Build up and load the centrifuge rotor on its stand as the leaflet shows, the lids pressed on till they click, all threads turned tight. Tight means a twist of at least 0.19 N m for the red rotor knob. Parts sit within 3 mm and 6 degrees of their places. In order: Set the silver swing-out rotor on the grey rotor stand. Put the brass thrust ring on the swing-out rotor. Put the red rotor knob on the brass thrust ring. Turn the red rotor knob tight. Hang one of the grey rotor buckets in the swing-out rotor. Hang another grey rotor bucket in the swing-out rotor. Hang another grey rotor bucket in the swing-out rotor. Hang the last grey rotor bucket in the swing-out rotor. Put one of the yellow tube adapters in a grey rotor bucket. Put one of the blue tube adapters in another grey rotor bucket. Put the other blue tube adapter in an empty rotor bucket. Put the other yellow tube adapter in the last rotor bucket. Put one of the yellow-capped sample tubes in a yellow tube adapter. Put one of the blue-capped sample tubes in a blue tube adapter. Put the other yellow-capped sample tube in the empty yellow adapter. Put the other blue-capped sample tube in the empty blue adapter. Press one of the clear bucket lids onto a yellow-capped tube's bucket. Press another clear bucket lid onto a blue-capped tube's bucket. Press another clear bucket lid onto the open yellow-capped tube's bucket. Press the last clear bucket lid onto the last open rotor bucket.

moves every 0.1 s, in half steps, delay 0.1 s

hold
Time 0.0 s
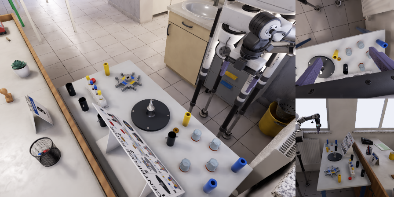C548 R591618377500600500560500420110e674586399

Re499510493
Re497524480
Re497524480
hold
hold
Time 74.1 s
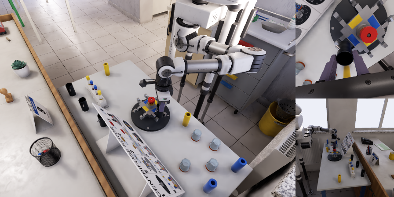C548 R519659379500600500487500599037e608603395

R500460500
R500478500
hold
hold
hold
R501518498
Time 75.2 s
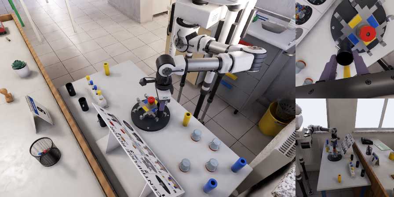C548 R519659379500600500487500599037e608602396

R500556500
R500546500
R500534500
R500524500
hold
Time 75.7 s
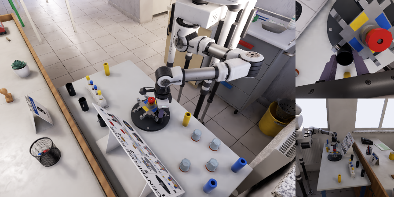C548 R519672379500600500487500599037e608608394

R500502500
hold
hold
R500502500500500500512
hold
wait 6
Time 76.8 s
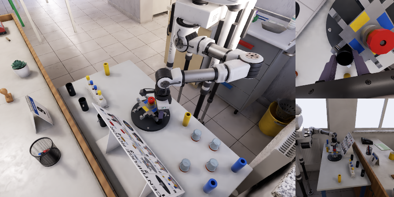C548 R519674379500600500487500599045e608609394

hold
hold
R500484500
R500460500500502500500
R495436502500506500500
R481416506501510498500e479466494
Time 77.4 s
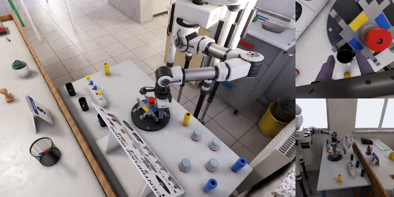C548 R519670379500600500488500599049e608607394

R454426510500512500503
R422460516500512500500
R401488521500514500505
R395500525500514500500
R398500524500512500500
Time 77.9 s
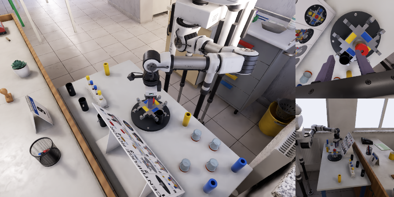C548 R504656382501600500499500600054e593600388

R398500524500512500500
R396500523500514500503
R396500523499514502500
R398500524499512502500
R397500526499512502500
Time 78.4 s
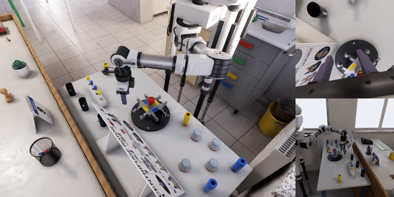C548 R475656389501600500511500599057e564598380

R397500526500514500503
R398500524500514500500
R398500524499512502500
R396500523501514503500
R396500523501514503500
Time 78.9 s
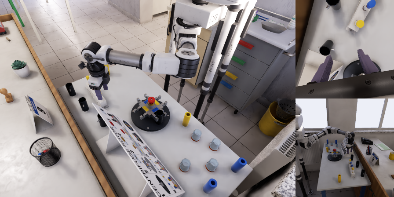C548 R447656395501600500523500597060e535599381

R396500523499512502500
R406514521499512502500
R421540518499514502500
R448558509499512502500
R476558503499508502500
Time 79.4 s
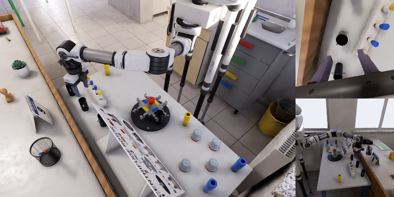C548 R421660401501600501535499594060e509604391

R494542499500506500500
R501518498
hold
R500500500
hold
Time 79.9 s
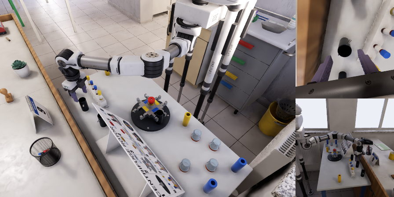C548 R417668402501600500540499592060e506608392

R500506500499502502500
R500516500499508502500
R500526500500510500500
R500534500500508500500
R500534500
R500526500
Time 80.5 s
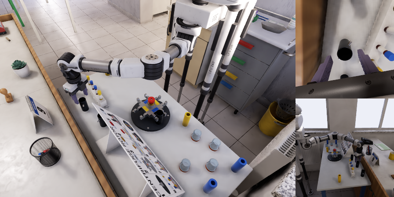C548 R417674402500600500545500589060e507611391

R500516500
hold
hold
hold
R500500500500500500460
R500500500500500500460
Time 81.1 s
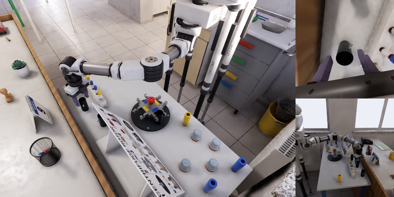C548 R417678402500600500545500589060e506613391

R500500500500500500460
hold
hold
R500500500500500500460
R500500500500500500462
hold
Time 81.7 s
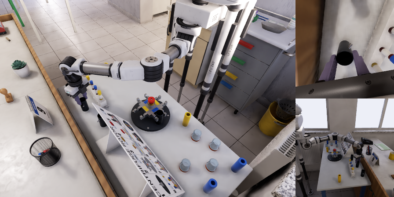C548 R417678402500600500545500589037e506613391

R500486500
R500460500500498500500
R503432499500496500500
R508408497500492500500
R519398494500490500500
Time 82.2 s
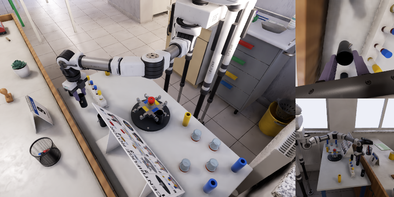C548 R418667402500600500543500590037e507609391

R530398493500490500500
R551416488501492498500
R574440482501490498500
R591466475500490500500
R599488474500490500500
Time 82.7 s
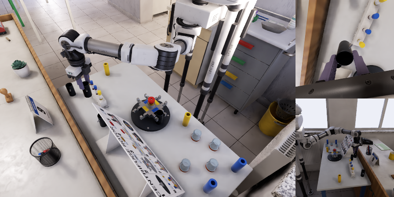C548 R432645398500600500535500594037e518596388

R603500474501490498500
R604502472501490498500e600502475
R604502472501490498500
R604504472501490498500
R604510472500492500500
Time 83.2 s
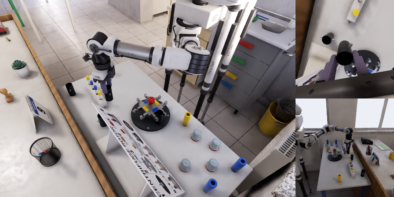C548 R460644391500600500526500597037e546594381

R603516474500492500500
R601522473501490498500
R599528474501490498500
R586528477501492498500
R565522482500494500500
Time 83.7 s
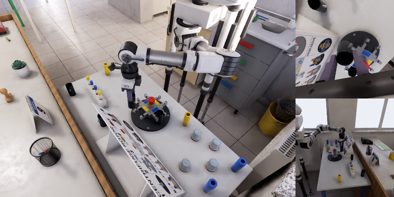C548 R487650384500600500517500599037e575597382

R541514490500496500500
hold
R503500499
hold
hold
R500516500500498500500
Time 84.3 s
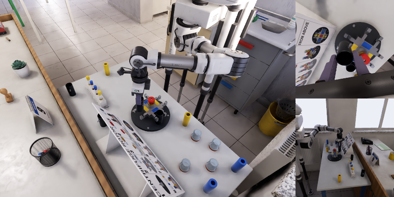C548 R495652383500600500515500599037e585599384

R500532500
R502534501
R501532503
R500544500
R500558500
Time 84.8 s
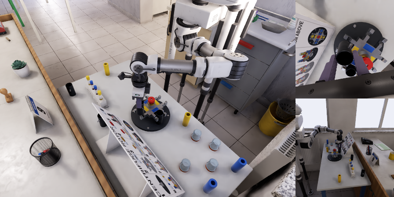C548 R495660383500600500514500599037e585602383

R500556500
R500544500
R500530500
R500522500
R500512500
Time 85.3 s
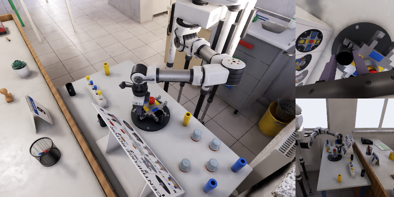C548 R495673383500600500514500599037e585608382

hold
hold
R500482500
R500462500
R500448500
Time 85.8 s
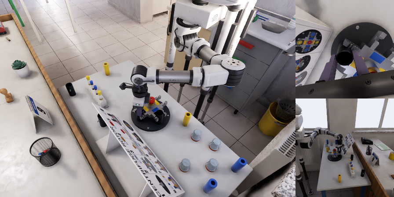C548 R495673383500600500514500599037e585608382

R500442500
R500438500
R500440500
R498448499e496484503
R500460500
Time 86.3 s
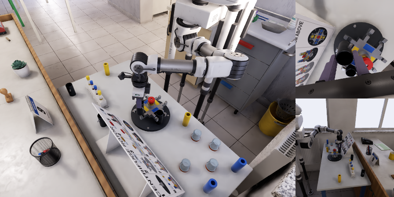C548 R495657383500600500514500599037e585601384

R500480500
R500494500
hold
hold
R500518500
R500534500
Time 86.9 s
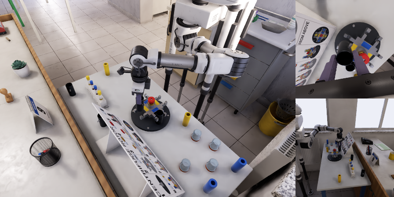C548 R495652383500600500514500599037e584599384

R500536500
R502532501
R500544500
R500558500
R500556500
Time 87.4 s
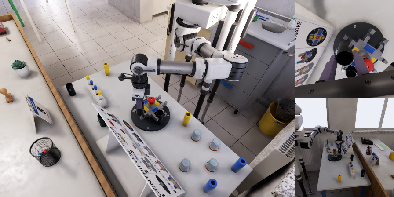C548 R495662383500600500514500599037e585604383

R500546500
R500534500
R499524502
R500512500
hold
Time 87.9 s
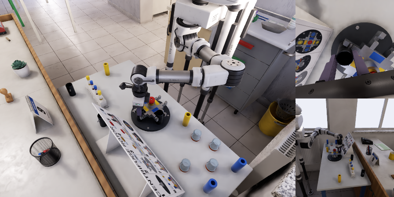C548 R495674383500600500514500599037e585609382

hold
R500500500500500500512
hold
hold
hold
hold
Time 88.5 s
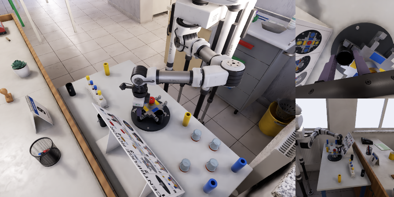C548 R495674383500600500514500599047e585610382

hold
R500488500
R500464500500502500500
R486446506500512500500
R460442520500526500500
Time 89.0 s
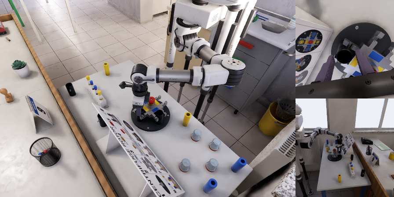C548 R495671383500600500515500599049e585608382

R434456532500534500503
R421476536500536500500
R415492539500536500504
R414498541500536500500
R414500541500536500500
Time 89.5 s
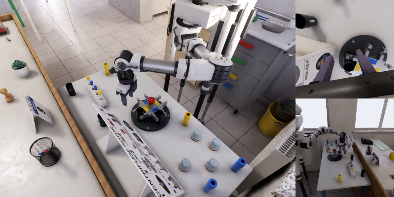C548 R477661391500600500543500590053e567603379

R414502541500536500500
R414502541500536500503
R412500540499536502500
R412498540499534502500
R414500541500534500500
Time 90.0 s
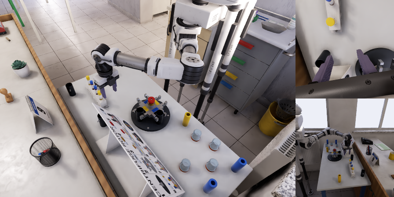C548 R453661402501600500571500570056e540604379

R414500541502536501503
R414500541501536503500
R415500539499536502500
R414500541499536502500
R412500540499534502500
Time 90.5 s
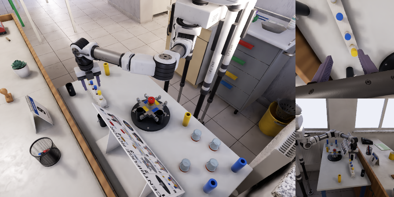C548 R430661413501600500591499542059e515606387

R412500540500534500500
R414500541500536500500
R414500541499536502500
R415506539499536502500
R416516538499536502500
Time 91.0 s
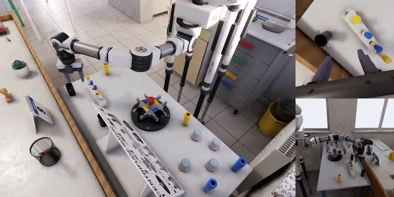C548 R406661424501600500600499510059e492608403

R434528529499530502500
R462536517499524502500
R484532505499514502500
hold
hold
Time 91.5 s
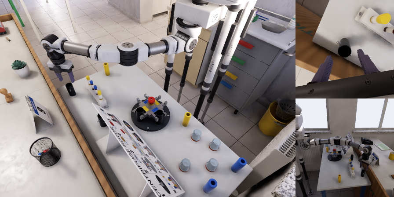C548 R391668431501600500599499485059e480613417

R500500500500500500500
hold
hold
R501514498
R502528496
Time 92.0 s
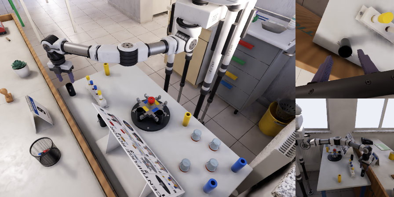C548 R391669431500600500599499484059e480613417

R501534498
R500532500
R500526500
R500518500
R500510500
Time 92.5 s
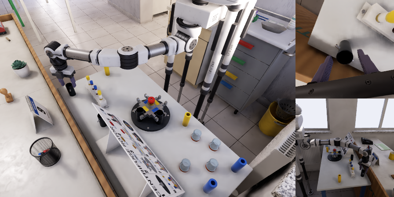C548 R391677430501600500599499484059e480617417

hold
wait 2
R500498500500500500460
R500498500500500500460
R500500500500500500460
hold
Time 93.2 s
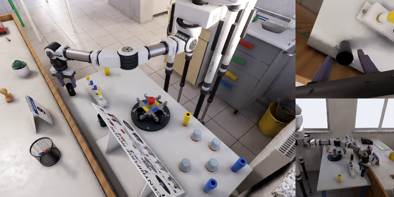C548 R391678430501600500599499484057e480617417

R500500500500500500460
R500500500500500500463
hold
hold
R500484500500504500500
R500458500500510500500
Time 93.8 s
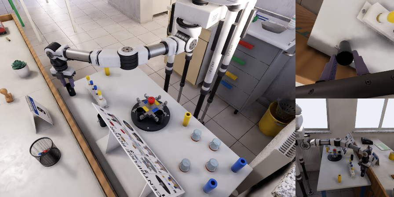C548 R391677430501600500599499484037e480617417

R504428500500516500500
R512404499500524500500
R521394495500530500500
R536396491500530500500
R558418487500530500500
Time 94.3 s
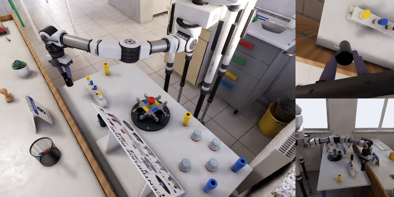C548 R395655430500600500593500464037e482607415

R582446481501532498500
R600474477501532498500
R607492476501530498500
R609500475501530498500
R609500475501532498500e592512435
